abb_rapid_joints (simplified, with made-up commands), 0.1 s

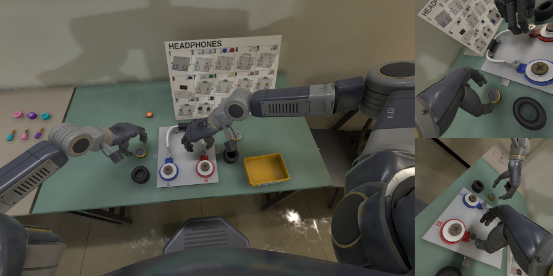R joints 32 81 -114 97 96 -34 -30, 399 -4 875, 0 -1 -100, 5 100 -1, 42, tips 15 19 124, 24 76 125, 6 76 125, -10 40 66, -22 39 60. L joints 80 65 -110 107 60 -44 -2, 429 223 861, 0 0 -100, -81 59 0, 51, tips 15 -13 124, 23 -80 125, 6 -80 125, -10 -40 66, -21 -40 59. Torso joints 611. Base. Head -5 60. Camera 100 -5 1455, 50 -4 -87, -9 -100 0
T_ROB_R: MoveAbsJ [32.4,81.0,-113.6,96.9,95.7,-34.2,-30.2], v10, fine, tool0;
T_ROB_R: g_MoveTo 42.0;
T_ROB_R: Set_thumb [15.1,18.6,124.2];
T_ROB_R: Set_index [23.8,75.5,125.3];
T_ROB_R: Set_middle [6.2,75.7,125.3];
T_ROB_R: Set_ring [-9.7,40.4,66.0];
T_ROB_R: Set_little [-21.5,38.9,59.7];
T_ROB_L: MoveAbsJ [80.2,64.5,-109.9,107.5,60.4,-43.6,-2.0], v10, fine, tool0;
T_ROB_L: g_MoveTo 51.5;
T_ROB_L: Set_thumb [14.9,-13.5,124.0];
T_ROB_L: Set_index [23.4,-79.8,125.2];
T_ROB_L: Set_middle [6.5,-80.2,125.5];
T_ROB_L: Set_ring [-10.0,-40.4,66.1];
T_ROB_L: Set_little [-21.2,-39.6,59.1];
Set_torso [611.0];
Set_base [0.0,0.0,0.0];
Set_head [-5.1,59.9];

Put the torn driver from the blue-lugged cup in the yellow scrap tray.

T_ROB_R: MoveAbsJ [28.5,81.1,-115.4,101.7,73.8,-30.5,1.9], v200, fine, tool0;
T_ROB_R: Set_thumb [15.3,18.3,124.2];
T_ROB_R: Set_index [23.8,75.9,125.3];
T_ROB_R: Set_middle [6.1,75.1,125.2];
T_ROB_R: Set_ring [-9.7,40.4,66.1];
T_ROB_R: Set_little [-21.6,38.8,59.4];
T_ROB_L: MoveAbsJ [80.2,64.5,-109.9,107.6,60.4,-43.6,-2.0], v10, fine, tool0;
T_ROB_L: g_MoveTo 51.9;
T_ROB_L: Set_thumb [14.9,-12.7,124.1];
T_ROB_L: Set_index [23.4,-80.0,125.2];
T_ROB_L: Set_middle [6.4,-81.0,125.5];
T_ROB_L: Set_ring [-10.1,-40.5,65.9];
T_ROB_L: Set_little [-21.6,-39.6,58.5];
Set_head [-5.1,59.8];
